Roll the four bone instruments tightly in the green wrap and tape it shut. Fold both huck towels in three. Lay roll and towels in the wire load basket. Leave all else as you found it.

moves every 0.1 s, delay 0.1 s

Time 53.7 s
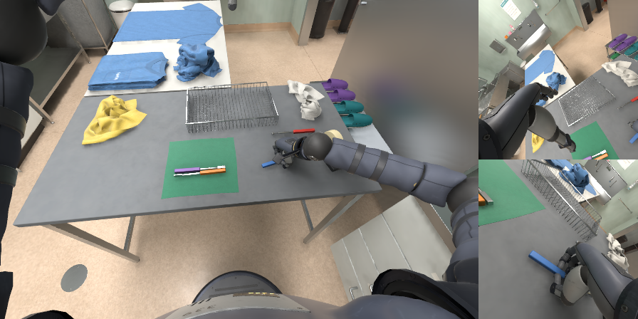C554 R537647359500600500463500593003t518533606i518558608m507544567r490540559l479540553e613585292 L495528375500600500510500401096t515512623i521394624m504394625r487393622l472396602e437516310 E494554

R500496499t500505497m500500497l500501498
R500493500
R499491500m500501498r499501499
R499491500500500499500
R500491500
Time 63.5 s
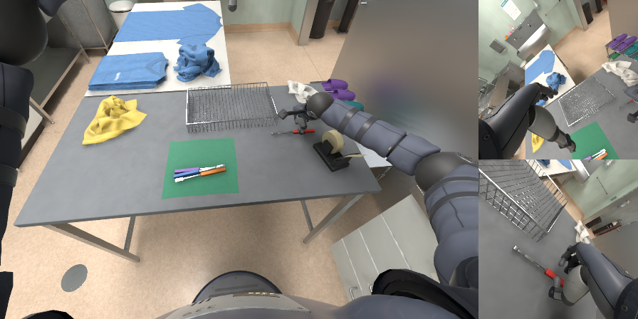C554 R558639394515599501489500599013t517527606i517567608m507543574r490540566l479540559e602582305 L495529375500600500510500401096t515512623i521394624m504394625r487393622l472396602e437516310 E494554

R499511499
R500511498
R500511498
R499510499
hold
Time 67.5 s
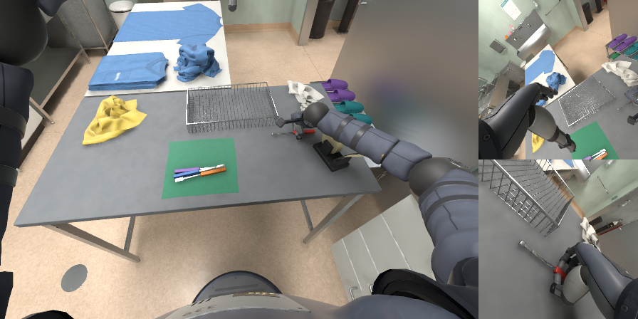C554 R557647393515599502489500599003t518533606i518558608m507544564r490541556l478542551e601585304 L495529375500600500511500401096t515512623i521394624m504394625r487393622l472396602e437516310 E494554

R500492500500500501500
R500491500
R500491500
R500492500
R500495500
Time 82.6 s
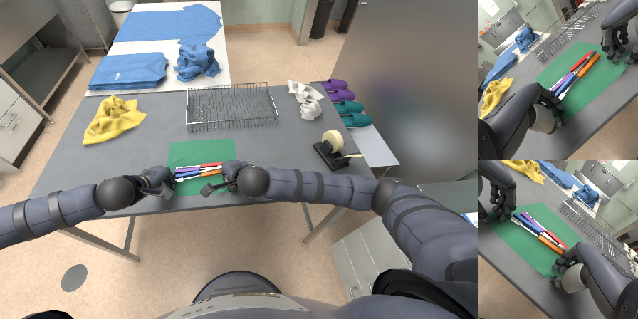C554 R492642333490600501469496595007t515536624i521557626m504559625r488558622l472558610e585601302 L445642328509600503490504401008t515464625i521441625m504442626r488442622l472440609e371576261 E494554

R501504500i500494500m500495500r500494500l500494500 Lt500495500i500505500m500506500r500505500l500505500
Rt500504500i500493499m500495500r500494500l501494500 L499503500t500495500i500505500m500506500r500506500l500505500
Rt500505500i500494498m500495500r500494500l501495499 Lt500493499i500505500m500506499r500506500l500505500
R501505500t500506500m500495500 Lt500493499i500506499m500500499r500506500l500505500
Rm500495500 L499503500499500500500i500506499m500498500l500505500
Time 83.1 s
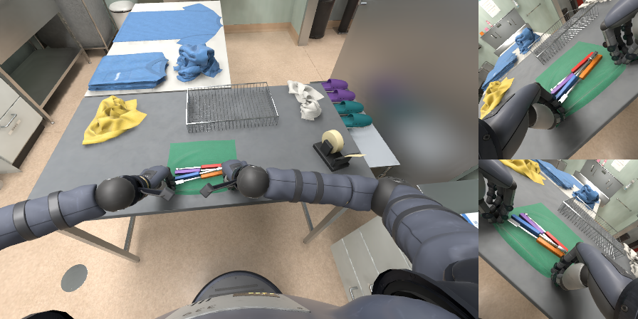C554 R491642333490600501469496595000t515540625i522550625m504552625r488549622l473549609e585601302 L445642328509600504490504401000t515459625i521447626m504450625r487450622l472447609e371576261 E494554

R502505500t500501499m500495500 L499503500t500494498i500504499m500502500
R502505500t501513495i499495498m500497498 Lt501485493i499508496m500506498
Rt502523490i498489496m500495497 Lt503475487i498514493m501509496
Rt504531485i498485493m501494495 Lt504471486i498515493m501509496
Rm501494497 L499503499
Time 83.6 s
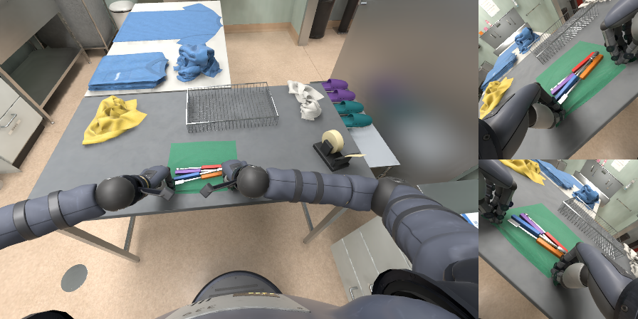C554 R491642333490600501469496595000t514545624i521551626m504549625r488547622l473549609e585601302 L445642328509600503490504401000t514457624i520451625m504450625r488453622l472451609e371576261 E494554

Rt505526487
Lm500509496
R501504500i500481492 L499502500t505472487
R501505500
L499503500
Lt505472487m501509496
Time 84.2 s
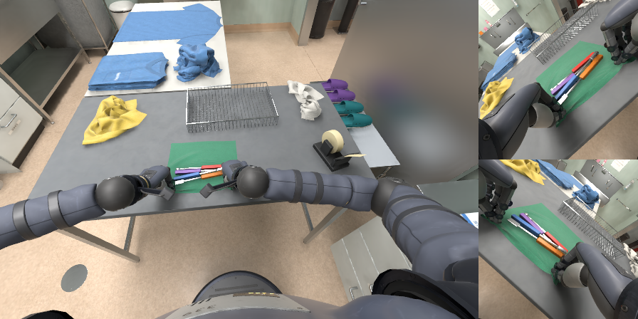C554 R491643333490600501469496595000t514547623i521551626m504549624r488547622l473549609e585601302 L445642328509600503490504401000t513455624i522452625m504451625r488453622l472451609e371576261 E494554

R501504500
Li497514494
Lt505472487
R501505500 L499504499t505472487
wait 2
R501502501 L498501500
R502499502 L498498502
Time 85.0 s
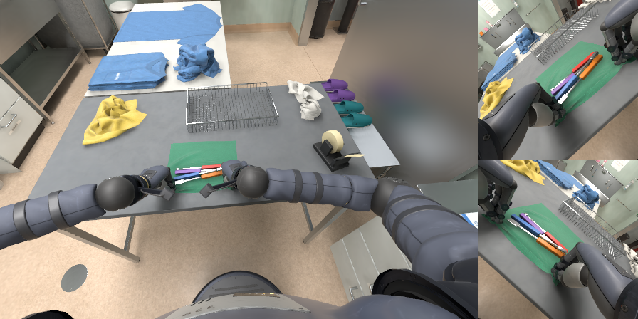C554 R491643333490600501469496595000t514547623i521551626m504549624r488547622l473549609e585601302 L445642328509600503490504401000t513453624i522450625m503452626r488453622l472451609e371576261 E494554

R502495504 L498494504
R501490506 L499490505
R500488506499500500500 L499489505
R500489507 L498490506
R500491508 L498491508
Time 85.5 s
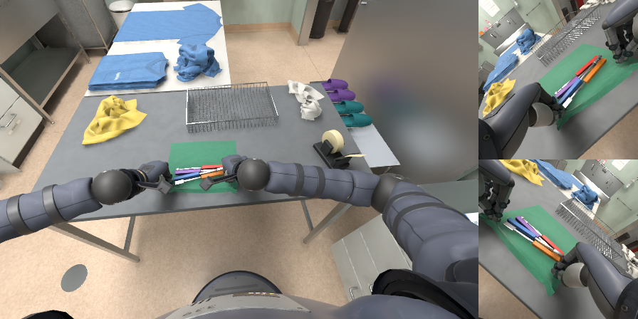C554 R492638336491600500469497595000t514547623i521551626m504549625r488547622l473549609e585599304 L444638331509600503490504401000t513453624i522450626m503452626r488453622l472451609e370574262 E494554

R500493509 L498493509
R500494510t502506498i499494497m500499499r500504500l500504500 L499494509
R500494509 L499494508
R500495507t502508497i499493497m500498499 L499495506
R500497504t503512495i499490496m500497498 L499497505
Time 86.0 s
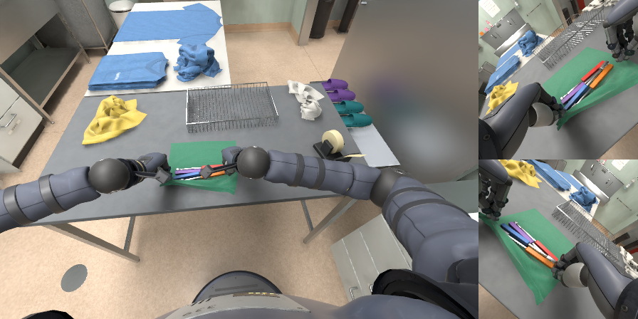C554 R492635340491600500469498595000t514546624i521553626m504550625r488551622l473552609e584597306 L443634335509600503490503401000t513453624i522450626m503452626r488453622l472451609e371572263 E494554

R500499502t502506497i500493498m500498499
Rt501499499i500497499m499500500
hold
hold
R499500498
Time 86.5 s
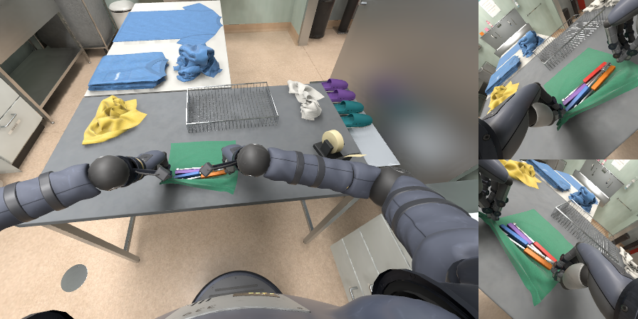C554 R492634341491600500469497595000t514544623i522552626m503550625r488551622l473552609e584597306 L443634336509600503490504401000t513453624i522450626m503452626r488453622l472451609e371572264 E494554

R498501495500500499500t500495501i500503501m500505501r499505500l499506501
R497501492500500498500t500484501i501514501m500512501r500511500l499515501
R497501489t500477501i501518501m499521502r500522501l500515501
R496502488499500499500i500517499m501514499r500516500l499515500
R496502489499500498500m501511499r500511499l501509499
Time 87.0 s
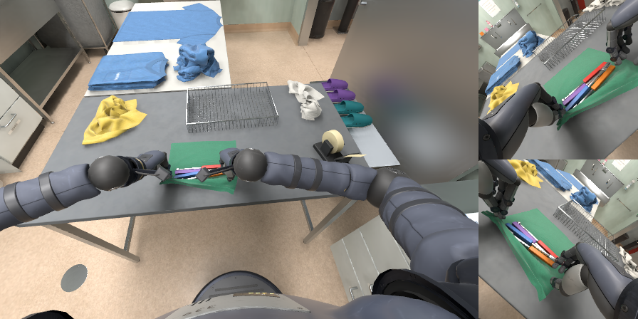C554 R491635336493600499469499595029t514524624i523568627m503568626r487570623l472569610e582598306 L443634336509600503490504401000t513453624i522450626m503452626r488453622l472451609e371572264 E494554

R496503491t501496500i499505499r500503499l501506499e494500502
R497505492500500498500t501499500
R498507494i499500500
R499508496
R500509499
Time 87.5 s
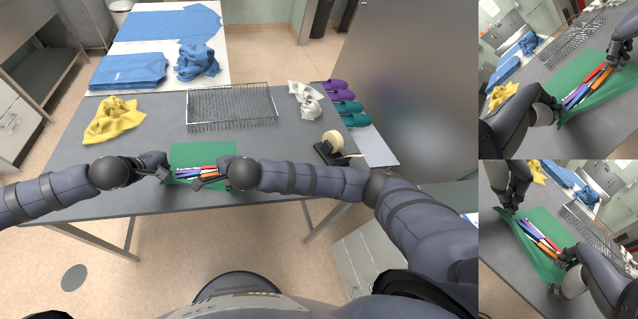C554 R489638333496600499469500595037t515521624i521573626m504572625r487573622l473574609e580599305 L443634336509600503490504401000t513453624i522450626m503452626r488453622l472451609e371572264 E494554

R500509500
R500507500
R500505500
R500503500
hold
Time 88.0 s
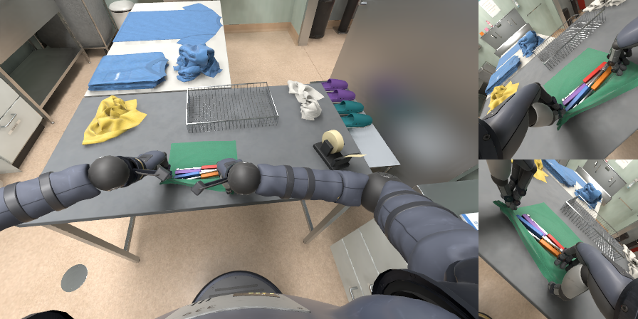C554 R489641333496600499469500595037t515521624i521573626m504572625r487573622l473574609e580601304 L443634336509600503490504401000t513453624i522450626m503452626r488453622l472451609e371572264 E494554

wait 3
R500501500
R500502500
R500502500
R500502500
R500502500
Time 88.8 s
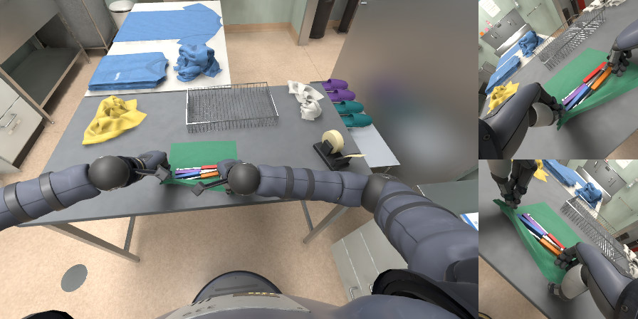C554 R489642333496600499469500595037t515521624i521573626m504572625r487573622l473574609e580601304 L443634336509600503490504401000t513453624i522450626m503452626r488453622l472451609e371572264 E494554

R500502499
R500503499
R500503500
Rm501501501
Rt501501501
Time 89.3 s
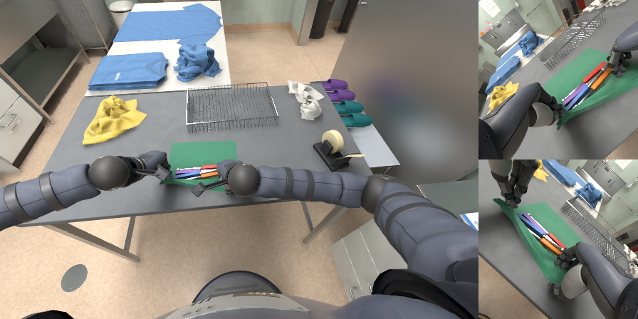C554 R489643333495600499469499595037t515520624i521572626m504572625r487573622l473574609e580601304 L443634336509600503490504401000t513453624i522450626m503452626r488453622l472451609e371572264 E494554

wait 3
Rt501506500i500495500m500496501r500496500l500496500
Rt500507499i500494499m500495500r500495500l500495500
Ri500494500r500495500l500495500
Rt500506500i500494500m499495500r500495500l500495500
Rt500504500m499495500r500495500l500495500
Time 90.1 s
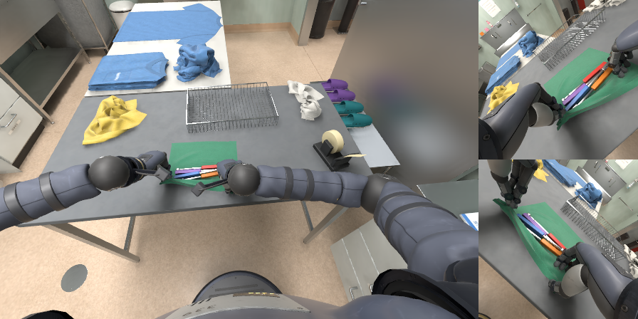C554 R489643333495600499469499595026t515526624i521566625m504567625r487568622l473569609e580601304 L443634336509600503490504401000t513453624i522450626m503452626r488453622l472451609e371572264 E494554

Rt500504500i500494500r500495500l500495500
Rt500506500i500494500m500495500r500495500l500495500
Ri500494500m500495500r500495500l500495500
Rt500507500i500494500m500495500r500495500l500495500
Rt500508499i500494500m500495500r500495500l500495500
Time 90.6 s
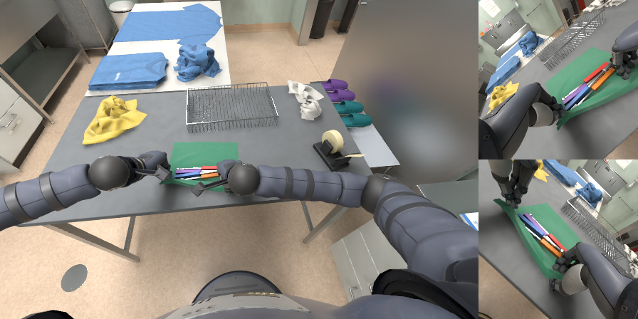C554 R489642333495600499469500595014t515530625i521558626m504560625r487560622l472561609e580601304 L443634336509600503490504401000t513453624i522450626m503452626r488453622l472451609e371572264 E494554

Rt500508499i500494500m500495500r500495500l500495500
Rt500508499i500493499m500495500r500495500l500495500
Ri500493498m500495500r500494500l500495500
Rt500505500m500495500r500494500l500495500
Rt500506499m500495500r500494500l501495500
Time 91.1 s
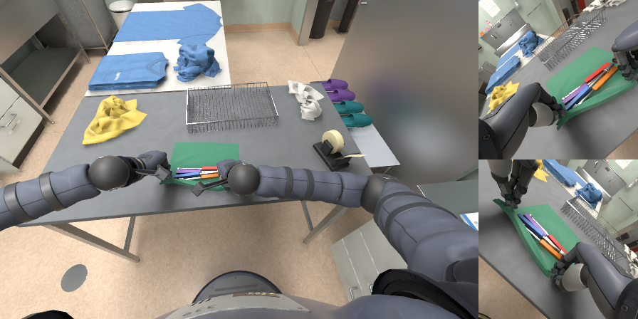C554 R489643333495600499469499595000t515537625i521551626m504553625r487552622l472554609e580601304 L443634336509600503490504401000t513453624i522450626m503452626r488453622l472451609e371572264 E494554

R501504499t500501499i500499499m500495500
Rt500504499m500499500
Rt501509497i499496498m501499499l500499500
Rt501514496i499493498m501499499
Rt501514496
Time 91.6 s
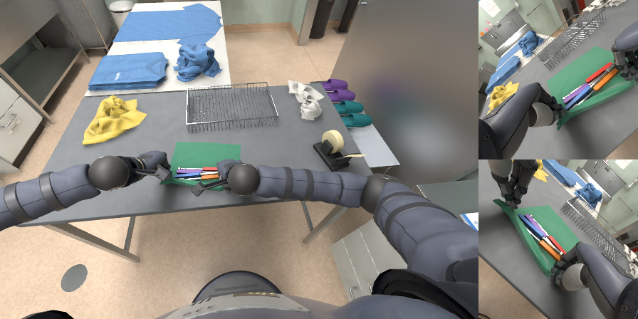C554 R489643333495600499469499595000t515538625i521552625m504550625r487547622l473549609e580601304 L443634336509600503490504401000t513453624i522450626m503452626r488453622l472451609e371572264 E494554

hold
hold
hold
Ri499492497
R501503500
hold
hold
R501504500
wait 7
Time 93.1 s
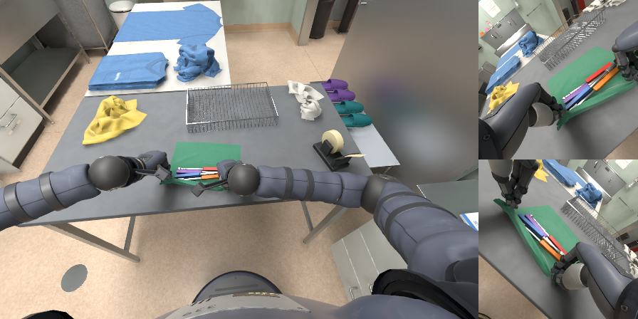C554 R489643333495600499469499595000t515539625i522552626m504551625r487547622l472549609e580601304 L443634336509600503490504401000t513453624i522450626m503452626r488453622l472451609e371572264 E494554

hold
hold
R502501501t502519493i498489496m500496498
R502498502499500500500t503524490i498486494m500494497
R502495503
R503491503t503523490
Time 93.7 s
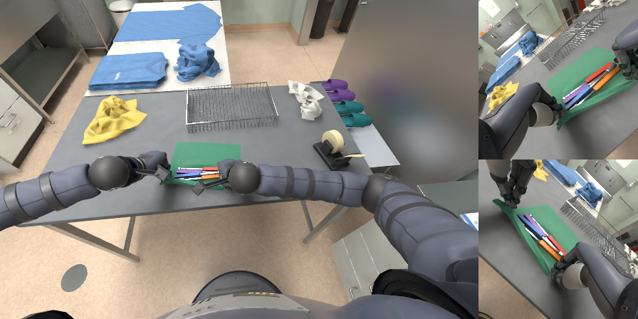C554 R489641333495600498469500595000t515541624i522551626m504550625r487547622l472549609e580601304 L443634336509600503490503401000t513453624i522450626m503452626r488453622l472451609e371572264 E494554

R503490504
R502491505
R501492507
R501493508
R501494508
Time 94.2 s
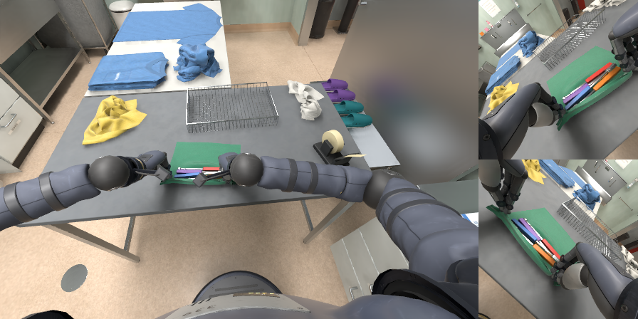C554 R490637336495600498469500595000t514541624i522551626m504550625r487547622l472549609e581598306 L443634336509600503490504401000t513453624i522450626m503452626r488453622l472451609e371572264 E494554

R501495507
R501496506
R501497504
hold
R500500501
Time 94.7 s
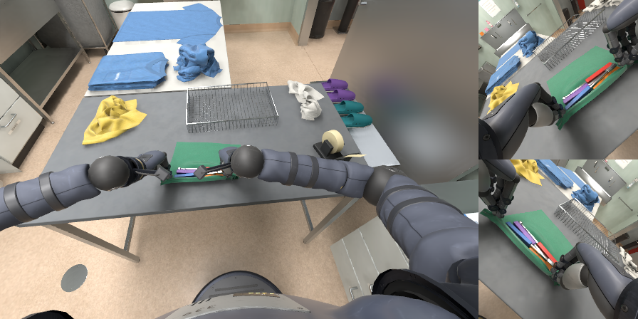C554 R491635339495600498469500595000t514541624i522551626m504550625r487547622l472549609e581597307 L443634336509600503490504401000t513453624i522450626m503452626r488453622l472451609e371572264 E494554

hold
hold
R500499501500501500500 L500500503499501500500
R500499503499502501500 L500500506499502500500
R501499506499503501500 L500499509499503500500
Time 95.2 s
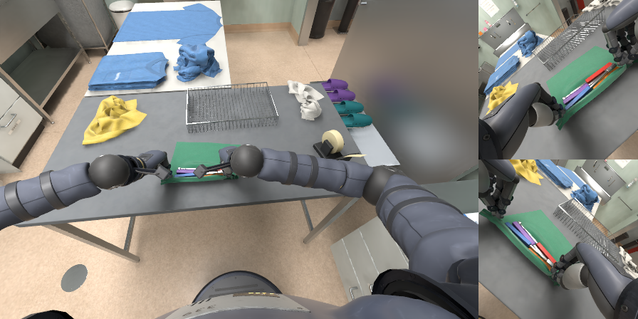C554 R491635340495600498470500596000t514541624i522551626m504550625r487547622l472549609e581597307 L443634337509600502488503401000t513453624i522450626m503452626r488453622l472451609e371572265 E494554

R501499507500503501500 L500499510498504500500
R501498507500504501500 L500499511498505500500
R501498507500504501500 L500500512499504501500
R500499507500504501500 L500500512499503501500
R500499508500503501500 L501500512499503500500
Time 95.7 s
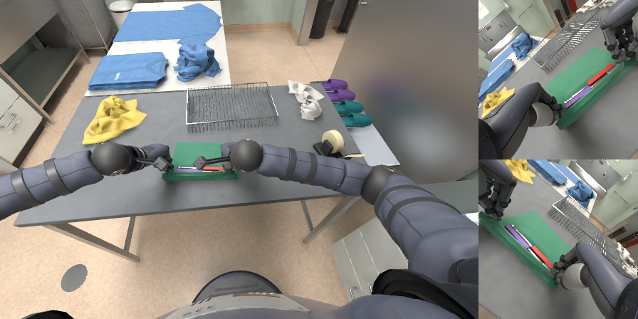C554 R491634344493600498477500597000t514541624i522551626m504550625r487547622l472549609e580597307 L443634343508600498481499402000t513453624i522450626m503452626r488453622l472451609e373571269 E494554

R501500509500502501500 L501501513
R501500510 L501502513
R501501509 L501502512
R501501508e500496504 L501502511
R501501507500501500500 L500501508e502497506
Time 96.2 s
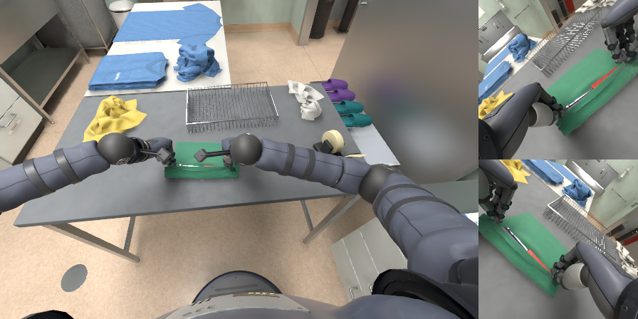C554 R491634349492600498479500598000t514541624i522551626m504550625r487547622l472549609e579596308 L444635349508600497479499402000t513453624i522450626m503452626r488453622l472451609e375572273 E494554

R500500505 L500501506
hold
R500500501
hold
hold
hold
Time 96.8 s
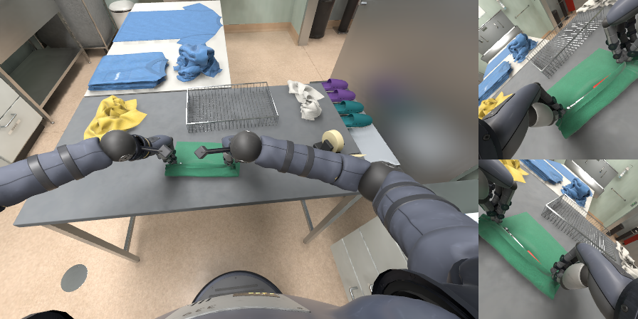C554 R491634350492600498480500598000t514541624i522551626m504550625r487547622l472549609e579596309 L444635351508600497479499402000t513453624i522450626m503452626r488453622l472451609e376572274 E494554

hold
hold
hold
R500502501 L500502501
R501505502 L500504502
R501506503 L500506502
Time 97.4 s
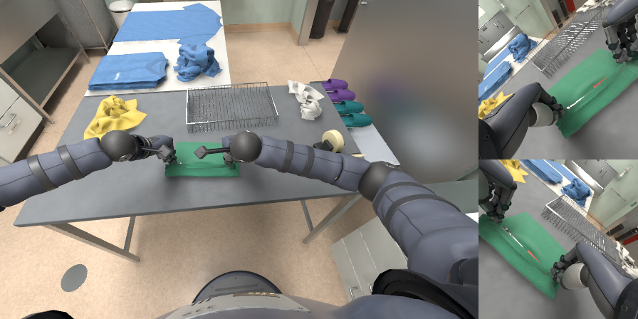C554 R491635351492600498480500598000t514541624i522551626m504550625r487547622l472549609e579596309 L444636351508600498479499402000t513453624i522450626m503452626r488453622l472451609e376572275 E494554

R501505503 L500506502
R500503501
L500501500
hold
R500500500
Rt503522491
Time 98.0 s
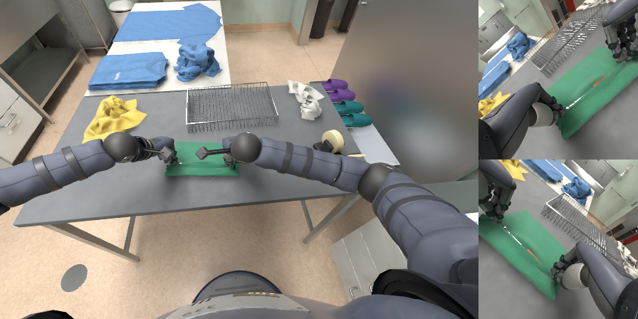C554 R491637351492600498480500598000t514541624i522551626m504550625r487547622l472549609e579596308 L444638352508600497480499402000t513453624i522450626m503452626r488453622l472451609e377573275 E494554

Rt502514494i498493497m500500498r500505500l499504501 Lt504484492i499508496m501502497r500495500l499495500
Rt501498499i499506500m500509500r500510500l499511501 Lt503504499i499495500m500492501r500490500l499487501
Rt501487500i499514500m500515500r500521502l500516500 Lt502515500i500487500m499485500r499479502l500482500
Rt501484501i499516500m501514501r500515501 Lt501521501i500487500m500487500r500485501l501485500
Rt500486501i499511500r500510499l501506499 Li500489499m501488499r500490499l501493499
Rt500494500m500503500l500505500 Lt500509501i499495500m501494500l501496499
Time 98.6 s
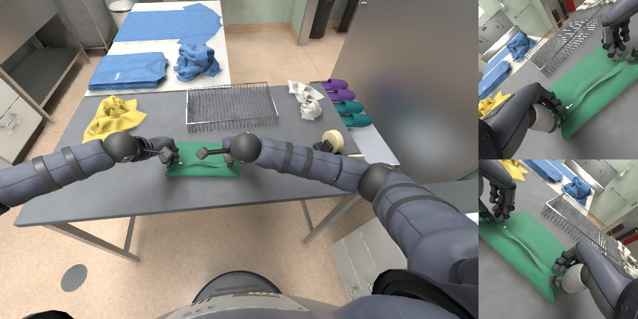C554 R491637351492600498480500598020t515530624i521565626m504565625r487565623l472565609e579596308 L444638352508600497480499402015t515468624i522437626m503438625r487434623l472433610e377573275 E494554

Rt500499500i500500499l500504500 Lr500499499
Ll500499500
hold
hold
R500495501 L500496501
R500490502 L500492502
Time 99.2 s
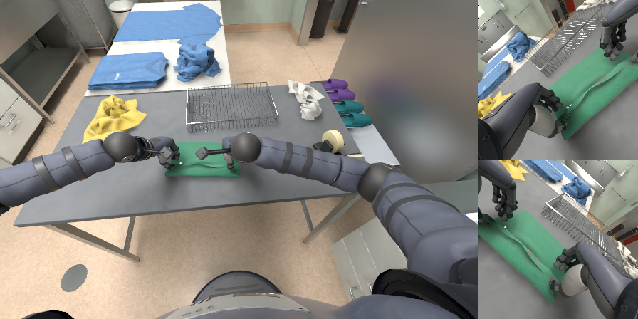C554 R491637351492600498480500598025t515527624i521567625m504567625r487567621l472569609e579596308 L444638352508600497480499402025t515473625i521434626m504434625r487433622l472431609e377572275 E494554

R500486501 L500489502
R501484499502500501500 L501487502
R502486496505500501500 L502486504
R502489494506500501500 L503487505
R502491492506500501500 L504489506
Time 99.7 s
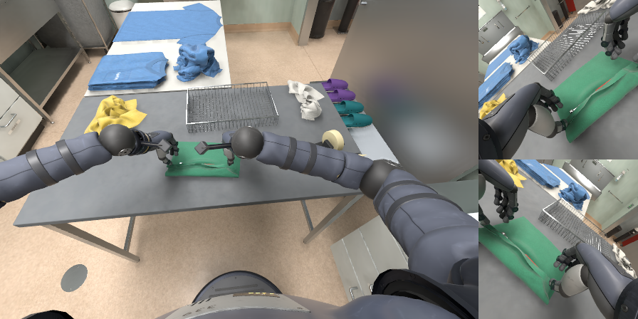C554 R492629351491600503480495598025t515527624i521567625m504567625r487567621l472569609e580595309 L444631354509600498479499402025t515473625i521434626m504434625r487433622l472431609e377570276 E494554

R502492493506500501500 L504490506
R501495495505500501500 L504492505
R501496496503500501500 L503495504
L501497502
hold
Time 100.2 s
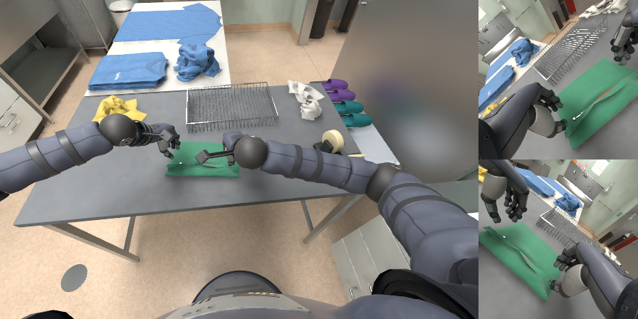C554 R492626348489599511480487597025t515527624i521567625m504567625r487567621l472569609e582596307 L446627356508600497480499402025t515473625i521434626m504434625r487433622l472431609e378569279 E494554

hold
hold
R499501496503501500500t500506500i500497500m500496500r500495500l500494500 L505501503500499500500t500502500i500497500m500497500r500497500l500497500
R499502492507502500500 L511502507500497501500
R498503487510503499500i500497500m500496500r500495500l500494500e497507495 L516502512501496502500t500502500
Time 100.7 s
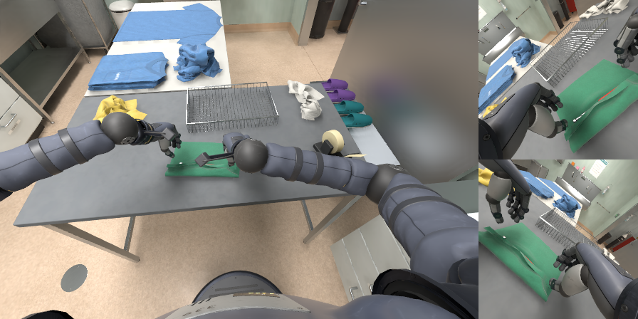C554 R492627347489598516481482597018t515531624i521565625m504564625r487564621l472564609e582597306 L448627358508600498481499402028t515474625i521432626m504432625r487431622l472429609e380570281 E494554

R498504484512504499500t500505500i500497500m500496500r500495500l501494500e494509495 L519502514501495502500
R497504483513504499500t500504500i500497500m500496500r500495500l501494500 L521503515500495502500
R496504483513504499500t500504500i500496500m500496500r500495500l500494500 L521503515500495502500
R495504484513504499500t500505500i500496500m500495500r500495500l500494500 L521503515501495502500
R495506484513505499500i500496500m500495500r500495500 L520504515501495501500e522504518
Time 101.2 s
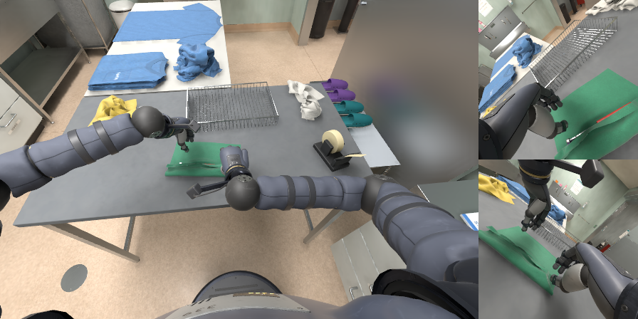C554 R490628339493592539488460591007t515537625i521560625m504558625r487556622l472556610e578603303 L459629366505600499491499400030t515475625i521431626m504431625r487430622l472429609e391574291 E494554

R492506485513505500500t500505500i500496500m500495500r500495500 L520506513500496501500e522503517
R489507486512505500500t500504500i500496500m500495500 L519509512500497501500e521505514
R485508488512506500500i500496500m500496500 L518513511
R482508490513506500500t500502500i500496500 L516515509
R481508491512505500500i500496500e473515487 L512516506
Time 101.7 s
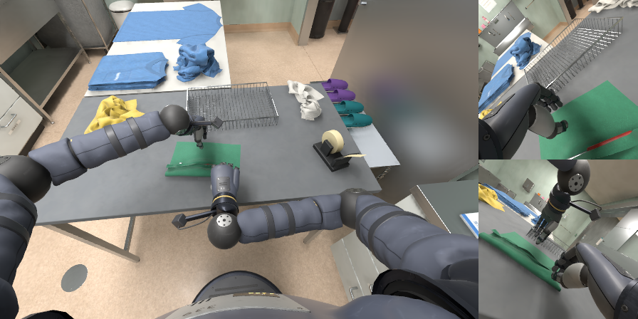C554 R485631333497581559496441581000t515542625i521555625m504551625r487551622l472553609e569609299 L468634372504600499495499400030t515475625i521431626m504431625r487430622l472429609e400576298 E494554

R483508492510504500500t500504499i500499500e477516482 L507517504
R487507493507504500500t501511496i500496498m500497499e482514482 L503515501
R491504495505503501500t501512496i500495498e487510487 L501511500
R495502497503501501500t500504498i500498499m500498499e494505493
Rt500503499
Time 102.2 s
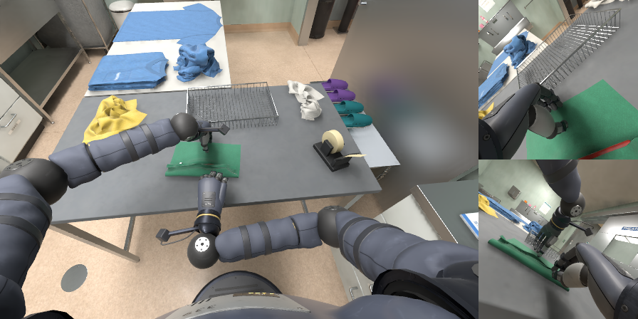C554 R478634330501571570502430571000t515545624i522554626m504550625r487551622l472553609e557617291 L471641373504600499495499400030t515475625i521431626m504431625r487430622l472429609e405580299 E494554

L500500500
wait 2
L500501500
L500502500
L500502499
L500502499
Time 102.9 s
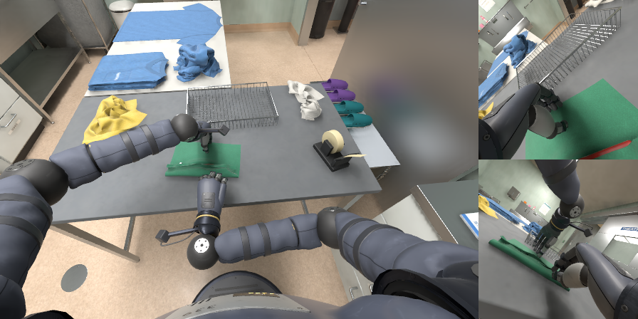C554 R478634330501571570502430571000t515544624i521554625m504550625r487551622l472553609e557617290 L470642373504600499495499400030t515475625i521431626m504431625r487430622l472429609e405581299 E494554

hold
L500502500
hold
L500502500
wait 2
Lt500494500i500505500m500504500r500504500l500504500
Li500506500r500505500l500505500
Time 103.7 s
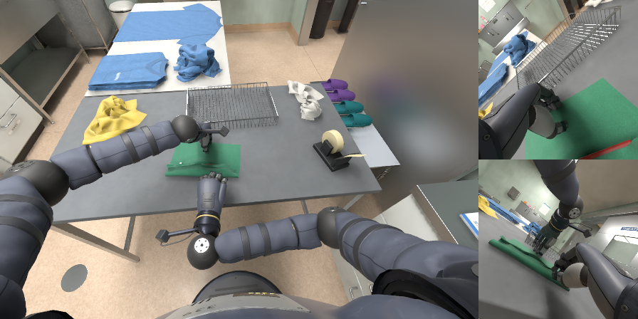C554 R478634330501571570502430571000t515544624i521554625m504550625r487551622l472553609e557617291 L470642374504600500495500400029t515475625i521431626m504431625r487430622l472429609e405581299 E494554

L500503500t500494500i500506500m500505500r500505500l500505500
Lt500495500i500506500m500505501r500505500l500505500
Lt500494499i500506499m500504500r500505500l500505500
Lt500494500i500506500m500505500r500505500l500505500
L500503500t500494500i500506500m500505500r500505500l501505500
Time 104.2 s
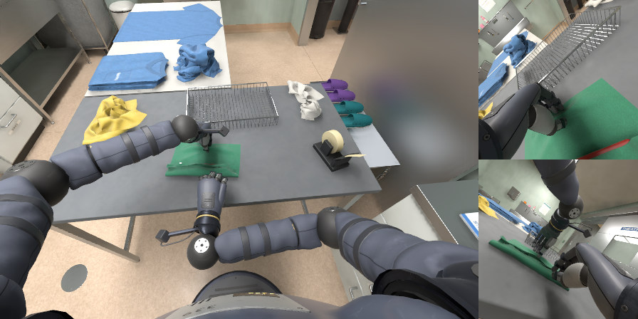C554 R478634330501571570502430571000t515544624i521554625m504550625r487551622l472553609e557617291 L470643374504600499495500400013t515468625i521441625m504439625r487438622l472437609e405581299 E494554

Lt500495500r500505500l501505500
Lt500492499i500506500m500505500r500505500l500505500
Lt500492499i500506499m500505500r500505500l500505500
Lt500492499i500507499m500505500r500505500l500505500
L500504500t500493499m500505500r500506500l500505500
